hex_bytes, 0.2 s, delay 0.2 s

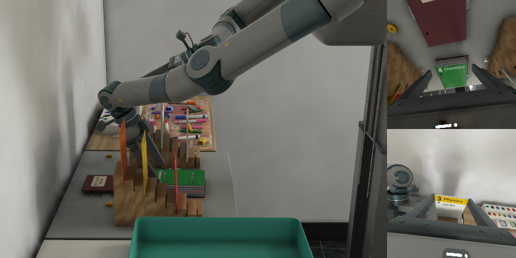R -166 499 1756, -88 48 0, 0 0 100, 104. L -101 702 1562, 47 88 -3, 4 1 100, 128. Base. Camera 760, 0 34 94, 100 -1 0

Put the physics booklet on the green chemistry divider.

8C97F578B8008008004037357FA6998138D47F5007800800800
